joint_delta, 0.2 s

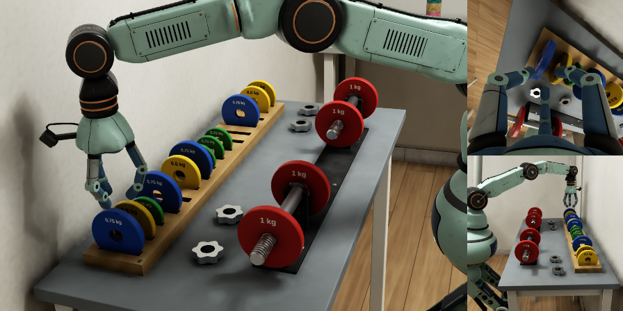R joints -32 55 36 -4 82 123, 563 361 134, -1 0 -100, -1 -100 0, 37, tips 0 -27 147, 23 14 146, -23 13 147. Torso joints 245. Base. Camera 0 1163 635, 35 -84 -42, -93 -36 -6

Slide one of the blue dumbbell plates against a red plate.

R500499502500498500501i500500500m500500500
